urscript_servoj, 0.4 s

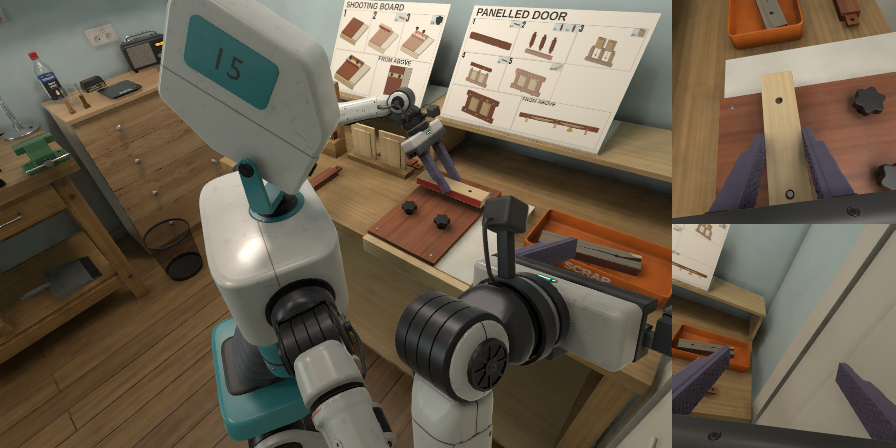R joints 8 80 66 125 -87 90 4, 375 -405 1238, 95 13 -29, 22 -92 33, 128. L joints 86 53 -73 96 -77 69 -23, 551 159 938, 28 -54 -79, -90 -43 -2, 43. Torso joints 254. Base. Camera 31 -559 1562, 19 74 -65, 93 -35 -13
servoj([0.1454, 1.3909, 1.1500, 2.1849, -1.5109, 1.5728, 0.0654]) # right
rq_move(0) # right
servoj([1.5030, 0.9313, -1.2721, 1.6706, -1.3506, 1.2080, -0.4099]) # left
rq_move(169) # left
set_torso([0.254])
set_base([0.000, 0.000, 0.0000])

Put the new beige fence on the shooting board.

servoj([1.4827, 0.9361, -1.2771, 1.6772, -1.3599, 1.1870, -0.4167]) # left
rq_move(195) # left
set_base([0.000, 0.000, 0.0001])
